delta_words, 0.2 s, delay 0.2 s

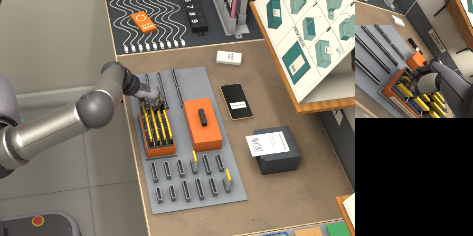R -46 1355 1216, 6 100 -1, 98 -5 18, 7, tips 13 32 105, 20 51 105, 6 52 105, -9 32 49. Base. Camera 1433, 2 76 65, 100 -3 0

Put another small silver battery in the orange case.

R up 14 open 1t500501500i498501500m499500500r500501499 B500500500
